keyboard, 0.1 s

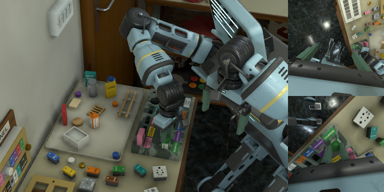R 114 1173 1162, -1 100 -1, -65 -1 -76, 23. L 234 821 891, -1 100 0, -68 -1 73, 110. Base. Camera 1255, 2 64 76, 100 -3 0

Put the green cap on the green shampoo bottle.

R> x6
